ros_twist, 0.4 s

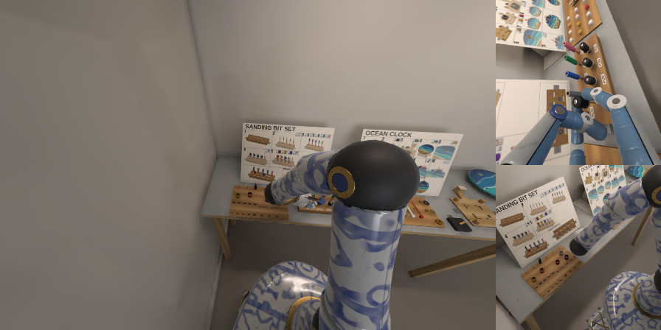R 475 65 949, 59 -56 -59, -48 34 -81, 24, tips 0 29 102, 14 6 147, -15 6 147. Base. Camera 15 180 1541, 64 25 -72, 36 -93 0

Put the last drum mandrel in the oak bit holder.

twist: {linear: {x: 0.006, y: -0.012, z: -0.028}, angular: {x: -0.04, y: -0.26, z: -0.11}}
gripper: {position: 0.009}
thumb: {thumb_x: 0.000, thumb_y: 0.000, thumb_z: 0.000}
index: {index_x: 0.000, index_y: 0.000, index_z: 0.000}
middle: {middle_x: 0.000, middle_y: 0.000, middle_z: 0.000}
cmd_vel: {linear: {x: 0.000, y: 0.000}, angular: {z: 0.000}}
